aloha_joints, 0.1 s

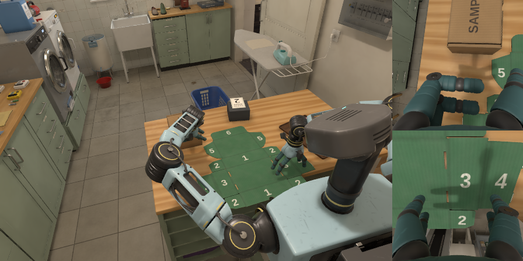R joints 118 40 -123 113 -76 68 -29, 431 -145 938, 1 2 -100, 6 -100 -2, 112, tips 19 -66 131, 19 66 131, -19 66 131, -19 -66 131. L joints 117 36 -124 78 -92 63 -45, 656 270 1025, 46 18 -87, 8 -98 -15, 54, tips 19 92 115, 19 21 85, -19 21 85, -19 93 115. Torso joints 683. Base. Camera -218 365 1756, 78 -14 -62, -23 -97 -8
[2.044, 0.624, -2.161, 1.369, -1.598, 1.102, -0.784, 0.49, 0.019, 0.092, 0.115, 0.019, 0.021, 0.085, -0.019, 0.021, 0.085, -0.019, 0.093, 0.115, 2.056, 0.700, -2.155, 1.979, -1.325, 1.183, -0.508, 1.00, 0.019, -0.066, 0.131, 0.019, 0.066, 0.131, -0.019, 0.066, 0.131, -0.019, -0.066, 0.131, 0.683, 0.000, 0.000, 0.000]

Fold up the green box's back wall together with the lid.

[2.037, 0.627, -2.151, 1.369, -1.607, 1.107, -0.782, 0.48, 0.019, 0.092, 0.115, 0.019, 0.022, 0.085, -0.019, 0.022, 0.085, -0.019, 0.093, 0.114, 2.059, 0.702, -2.160, 1.976, -1.317, 1.199, -0.497, 1.00, 0.019, -0.066, 0.131, 0.019, 0.065, 0.131, -0.019, 0.066, 0.132, -0.019, -0.066, 0.131, 0.683, 0.000, 0.000, 0.000]
